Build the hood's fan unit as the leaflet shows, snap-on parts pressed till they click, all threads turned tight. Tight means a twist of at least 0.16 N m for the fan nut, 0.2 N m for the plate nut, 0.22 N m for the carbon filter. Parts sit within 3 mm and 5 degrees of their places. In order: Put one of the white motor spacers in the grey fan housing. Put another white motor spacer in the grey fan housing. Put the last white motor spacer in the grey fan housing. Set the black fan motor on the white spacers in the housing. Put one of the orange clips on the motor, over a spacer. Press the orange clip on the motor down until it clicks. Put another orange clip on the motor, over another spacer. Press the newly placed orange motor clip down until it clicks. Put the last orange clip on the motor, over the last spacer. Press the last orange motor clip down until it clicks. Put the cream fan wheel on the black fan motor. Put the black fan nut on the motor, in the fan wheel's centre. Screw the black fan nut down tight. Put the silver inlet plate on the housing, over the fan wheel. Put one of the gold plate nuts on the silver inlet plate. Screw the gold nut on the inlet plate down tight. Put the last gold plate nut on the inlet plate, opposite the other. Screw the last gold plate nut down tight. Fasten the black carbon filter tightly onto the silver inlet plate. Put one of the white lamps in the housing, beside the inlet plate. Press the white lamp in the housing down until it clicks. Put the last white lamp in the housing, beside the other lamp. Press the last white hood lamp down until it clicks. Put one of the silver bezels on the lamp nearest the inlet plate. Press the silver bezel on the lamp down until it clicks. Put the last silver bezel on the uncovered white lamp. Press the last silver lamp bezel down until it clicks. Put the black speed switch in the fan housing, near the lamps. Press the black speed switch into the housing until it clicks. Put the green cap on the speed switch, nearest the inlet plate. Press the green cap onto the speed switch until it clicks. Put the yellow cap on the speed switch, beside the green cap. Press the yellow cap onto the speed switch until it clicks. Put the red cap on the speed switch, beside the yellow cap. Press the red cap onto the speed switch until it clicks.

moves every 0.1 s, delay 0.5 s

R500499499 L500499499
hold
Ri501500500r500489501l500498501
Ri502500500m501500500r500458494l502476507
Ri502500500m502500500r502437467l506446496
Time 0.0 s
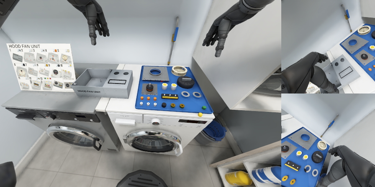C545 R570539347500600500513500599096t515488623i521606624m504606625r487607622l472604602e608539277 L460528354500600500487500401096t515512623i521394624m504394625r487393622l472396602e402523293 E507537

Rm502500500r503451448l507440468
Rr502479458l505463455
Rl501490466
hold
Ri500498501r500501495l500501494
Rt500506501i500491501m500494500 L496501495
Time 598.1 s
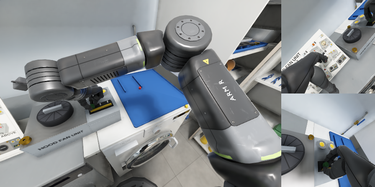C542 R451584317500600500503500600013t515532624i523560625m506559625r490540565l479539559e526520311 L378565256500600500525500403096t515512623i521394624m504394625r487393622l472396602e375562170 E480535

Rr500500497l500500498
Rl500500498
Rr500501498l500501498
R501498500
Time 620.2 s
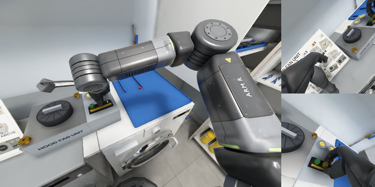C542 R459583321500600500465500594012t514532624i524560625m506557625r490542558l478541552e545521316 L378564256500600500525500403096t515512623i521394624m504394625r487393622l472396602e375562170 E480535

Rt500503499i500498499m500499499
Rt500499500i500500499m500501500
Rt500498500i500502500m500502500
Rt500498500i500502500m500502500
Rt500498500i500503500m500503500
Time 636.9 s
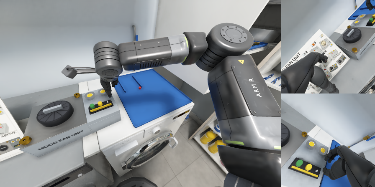C542 R470581337500600500459500591022t515528624i524565626m507566626r490541566l479539560e561526319 L378565256500600500525500403096t515512623i521394624m504394625r487393622l472396602e375562170 E480535

R535518546500495501500e522519499
R534516546500495500500
R532515544501495500500
R528514538501495500500
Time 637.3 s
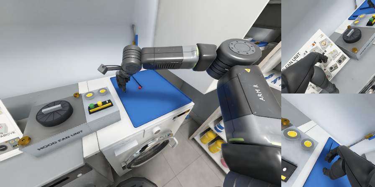C542 R483588355500600499452501588022t515528624i524565626m507566626r490541566l479539560e574533319 L378564256500600500525500403096t515512623i521394624m504394625r487393622l472396602e375562170 E480535

R523511529501496500500
R515509519
R508507509
R503507503
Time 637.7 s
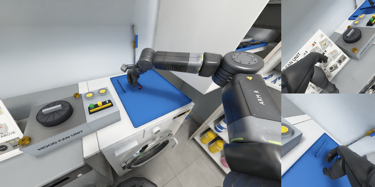C542 R495595373500600499446501584022t515528624i524565626m507566626r490541566l479539560e580541319 L378564256500600500525500403096t515512623i521394624m504394625r487393622l472396602e375562170 E480535

R502504501
R501502500
hold
R501500499
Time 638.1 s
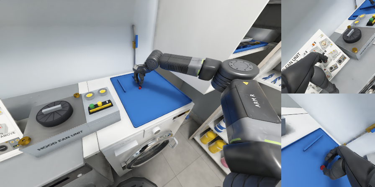C542 R503600384500600500442500582022t515528624i524565626m507566626r490541566l479539560e582545319 L378565256500600500525500403096t515512623i521394624m504394625r487393622l472396602e375562170 E480535

hold
hold
hold
R501504499
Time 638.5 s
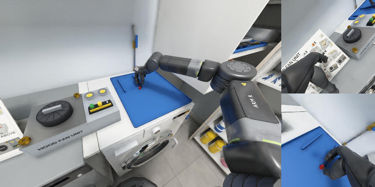C542 R503601384500600500442500582022t515528624i524565626m507566626r490541566l479539560e582546320 L378565256500600500525500403096t515512623i521394624m504394625r487393622l472396602e375562170 E480535

R501510499
R501516499e499503501
R501516499
R501513499500499501500
R501510499t500503500i500496500m500496500
R501506499t500505500i500494500m500494500
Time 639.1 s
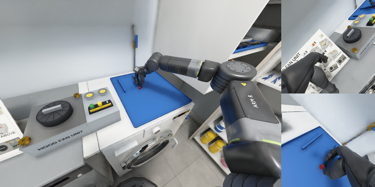C542 R503603384500600500442500582022t515528624i524565626m507566626r490541566l479539560e582547320 L378565256500600500525500403096t515512623i521394624m504394625r487393622l472396602e375562170 E480535

R501504499t500505500i500494500m500494500
Rt500505500i500494500m500493499
Rt500499500i500494500m500499499
Ri500493500
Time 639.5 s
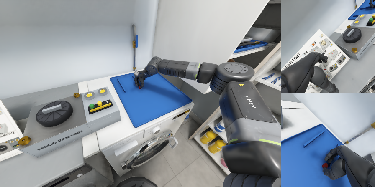C542 R504609384500600500442500581022t515528624i524565626m507566626r490541566l479539560e582548320 L378564256500600500525500403096t515512623i521394624m504394625r487393622l472396602e375562170 E480535

Rt500504499i499498499m500496499
Rt501510498i499498499m499494499r500500499l500500498
Ri499500499m499495499r500500497
R501499500t500508498l500500497
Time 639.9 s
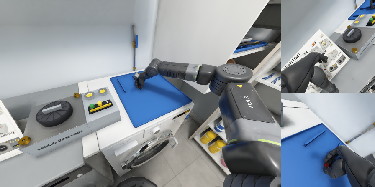C542 R503610384500600500442500581013t515532625i524557626m507561626r490541566l479539560e582549320 L378564256500600500525500403096t515512623i521394624m504394625r487393622l472396602e375562170 E480535

Rr500500497
Ri500498499r500500497l500501498
R501496499
R500490499
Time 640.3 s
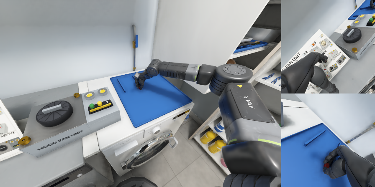C542 R503610384500600500442500581011t515532625i524554626m506560626r490541565l479539559e582549320 L378564256500600500525500403096t515512623i521394624m504394625r487393622l472396602e375562170 E480535

R498485496t499507498r499501499l500500499
R495484491
R489484482
R483483473
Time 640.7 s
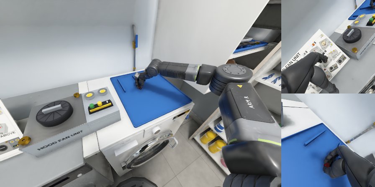C542 R503610384500600500442500581011t515532625i524555625m506560626r490541561l479540556e582549320 L378564256500600500525500403096t515512623i521394624m504394625r487393622l472396602e375562170 E480535

R477481464e495484499
R474478459
R472477456m500494497r500500499l501501499
R471477455t499508498
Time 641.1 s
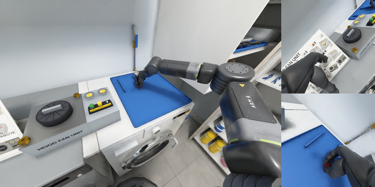C542 R502605382500600500442500581010t515532625i524554625m506561627r490541560l478540555e582546319 L378564256500600500525500403096t515512623i521394624m504394625r487393622l472396602e375562170 E480535

R471477455t499509498i499498499r500501498l500501499
R472477455l500500499e479480500
R471477454l500500499e476477499
R471476455
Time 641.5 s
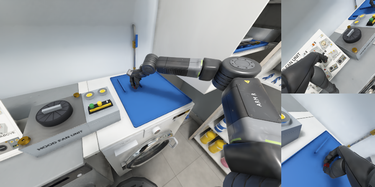C542 R493598368500600500442499581010t515532625i524554625m506561627r490541560l478540555e580540319 L378564256500600500525500403096t515512623i521394624m504394625r487393622l472396602e375562170 E480535

R471477455
R473478456
R475480461
R479483467e474483495
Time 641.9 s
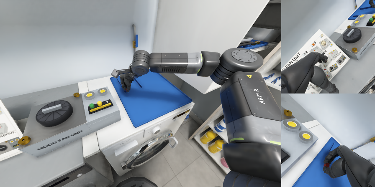C542 R481589351500600501442499581010t515533625i523554625m506561626r490542558l478541553e573533319 L378564256500600500525500403096t515512623i521394624m504394625r487393622l472396602e375562170 E480535

R485489476e480486495
R491497484t498506498i500499500
R496504492499500500500
R500508497r500500501l501500501
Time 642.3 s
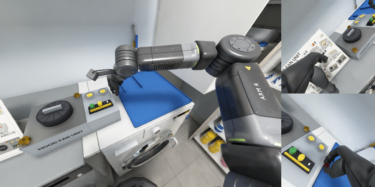C542 R469580332500600501442499581010t515533625i523554625m506561626r490542558l478541553e563526318 L378564256500600500525500403096t515512623i521394624m504394625r487393622l472396602e375562170 E480535

R501507499t499507498
R501505500
R501502500
R501501500
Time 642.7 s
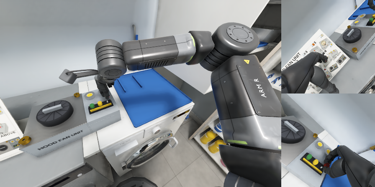C542 R464578325500600500442500581011t514532625i524554625m506561626r490542558l478541553e557522317 L378564256500600500525500403096t515512623i521394624m504394625r487393622l472396602e375562170 E480535

hold
hold
hold
hold
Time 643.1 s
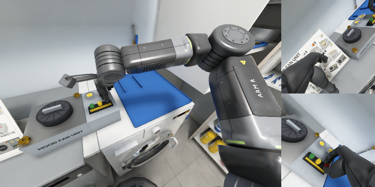C542 R464581325500600500442500581011t514532625i524554625m506561626r490542559l479541554e557523318 L378564256500600500525500403096t515512623i521394624m504394625r487393622l472396602e375562170 E480535

R501501500
R501502499
R502504499
R502505499
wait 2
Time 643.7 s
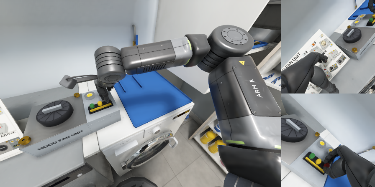C542 R464581325500600500442500581011t514532625i524554625m506561626r490542559l479541554e557523318 L378564256500600500525500403096t515512623i521394624m504394625r487393622l472396602e375562170 E480535

hold
R501501501t500509498r500499501
Rt500508498r500499500
R501501500t500503499m500498499r500501500
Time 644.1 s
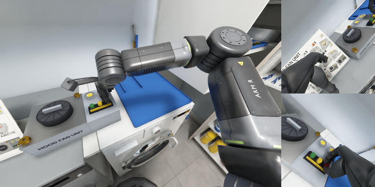C542 R464583325500600500442500581011t514532625i524554625m506561626r490542559l479541554e557524318 L378564256500600500525500403096t515512623i521394624m504394625r487393622l472396602e375562170 E480535

Rt499499500i500501500m500501500r500501499
Rt499499500i500502500m500502500
Rt500498500i500503500m500502500
Rt500498500i500503500m500503500
Rt500496500i500503500m500503500
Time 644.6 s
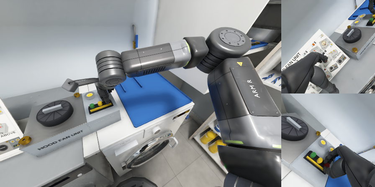C542 R464583325500600500442500581011t515532625i524554625m506560626r490541559l479541554e557525319 L378564256500600500525500403096t515512623i521394624m504394625r487393622l472396602e375562170 E480535

Rt500498500i500504500r500500501
R501499500t500501499i500505500m500500499r500500502l500499502
Ri500504500l500498503
Rt501502500i500503500m500499500r500500502l500498503
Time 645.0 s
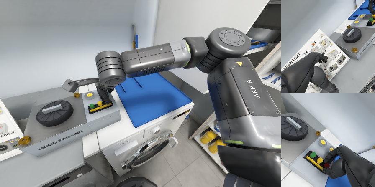C542 R464583325500600500442500581015t514530625i524557625m506563626r490542559l479541554e557525319 L378564256500600500525500403096t515512623i521394624m504394625r487393622l472396602e375562170 E480535

R503495500r500500502l501499503
R504491501t501502500i500498500m500498500r500498505l501500503
R504490502t500506500i500496500m500495500
R503492502i500496500m500495500
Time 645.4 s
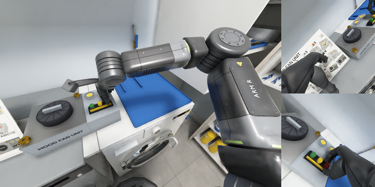C542 R464583325500600500442500581020t514528624i524562625m506565625r490542560l479540555e557525318 L378564256500600500525500403096t515512623i521394624m504394625r487393622l472396602e375562170 E480535

Rt500505500i500496500m500495500
Rt500505500i500496500m500495500
Rt500505500i500496500m500495500
Rt500505500i500495500m500495500
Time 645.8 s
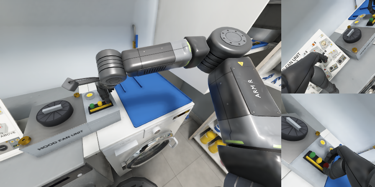C542 R465582325500600500442500581018t515530624i524562625m506563625r490541565l479539559e558524318 L378564256500600500525500403096t515512623i521394624m504394625r487393622l472396602e375562170 E480535

R501499500t500505500i500495500m500495500
Ri500495500
R501500500t500506498i499498499m500497498
R501501500t501512496i499495498m500494497r500500497l500500498
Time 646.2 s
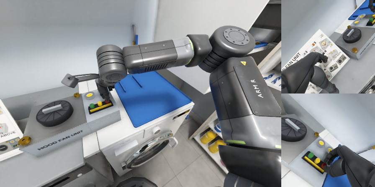C542 R465580325500600500442500581005t515537625i524557625m506556626r490540566l479539560e558524318 L378564256500600500525500403096t515512623i521394624m504394625r487393622l472396602e375562170 E480535

R501505500t501513496i499495498m500494497l501500497
R501507500t500504498i500498499m500498499r500500497
R502511500t500506498i499497499m500497499r500500497l500500497
R502514500t501514495i498494498m499494497r500500497
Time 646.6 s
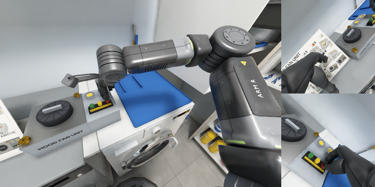C542 R465580326500600500442500581000t515541625i524552626m506551626r490540566l479539560e558524318 L378564256500600500525500403096t515512623i521394624m504394625r487393622l472396602e375562170 E480535

R502515501t502519493i497492497m499492496r500500497l500500498
R501517501r500501497l501501498
Rt502516493i498493497l501501498e496502501
R501516502t502515494m499493497r500501498l500501498
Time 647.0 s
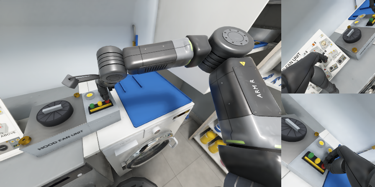C542 R465581326499600500442499581000t515543624i524552625m506550625r490540563l479539557e558524319 L378564256500600500525500403096t515512623i521394624m504394625r487393622l472396602e375562170 E480535

R501511502
R502505502t502516494l500501499
R502501501t502509496i499497498m500498498r499500501l500500501
R503497500t501495499i500506500m501507500r500498503l501498503
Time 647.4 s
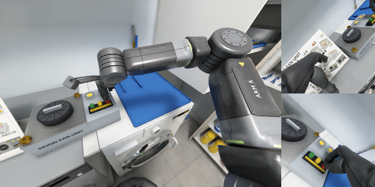C542 R464581326498600501442499581000t515545624i523551625m506550625r490540559l479540554e557525319 L378564256500600500525500403096t515512623i521394624m504394625r487393622l472396602e375562171 E480535

Rt500486500i501512500m501513500r500500505l500499505
Rt500486501m501512501r500500504l500499504
R501498499r500499503
R501499500r500500502l500500502
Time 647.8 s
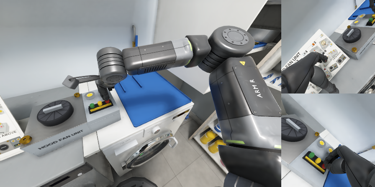C542 R465581326500600500442500581000t515545624i523551625m505550625r490541558l479541552e558524319 L378565256500600500525500403096t515512623i521394624m504394625r487393622l472396602e375562171 E480535

R501503500t500498500r500500502
R501507500l500500502
R501510500r500500502
R501509500
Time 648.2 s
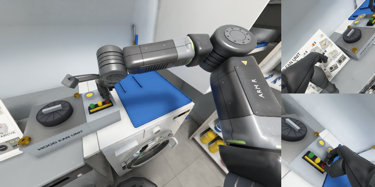C542 R465580325500600500442500581015t515532624i524563625m506562625r490540563l479539557e558523318 L378564256500600500525500403096t515512623i521394624m504394625r487393622l472396602e375562170 E480535

hold
R501502499
hold
Rt500504500i500496500m500495500
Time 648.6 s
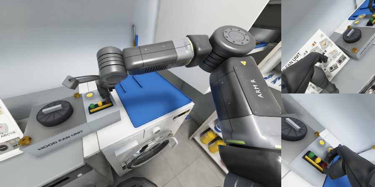C542 R465582325500600500442500581019t515530624i524564625m506564625r490540565l478539559e558524318 L378564256500600500525500403096t515512623i521394624m504394625r487393622l472396602e375562170 E480535

hold
Rt500504500i500495500m500495500
Rt500499500i500495500m500499500
Rt500501500i499500500m500498499
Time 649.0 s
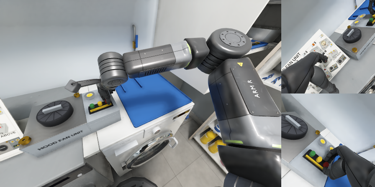C542 R465584325500600500442500581019t515530624i524564625m506564625r490540566l478539560e558525319 L378564256500600500525500403096t515512623i521394624m504394625r487393622l472396602e375562170 E480535

Rt501509498i499497499m500495498r500500499l501500499
Rt501516495i498495498m499493497r500500497l501500497
hold
R501498500i499493498m500493497r500500497l501500497
